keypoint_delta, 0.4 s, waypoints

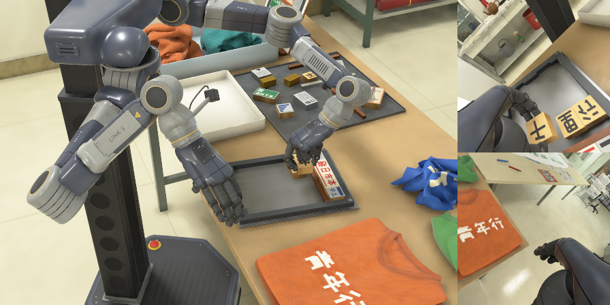R -54 797 911, 0 100 0, 72 0 -69, 96, tips 15 -12 123, 21 106 124, 4 106 125, -13 107 122, -28 104 102. L 157 984 1265, 0 100 0, 98 0 21, 35, tips 14 -20 125, 24 -70 125, 6 -71 125, -10 -44 55, -22 -42 51. Base. Camera 1063, -2 60 80, 100 4 0

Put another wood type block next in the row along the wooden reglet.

R501500500499500500499500500r500500500 L500525495486500497514500503t502488497i498507499m500505499r500500500l501502501 B500500500
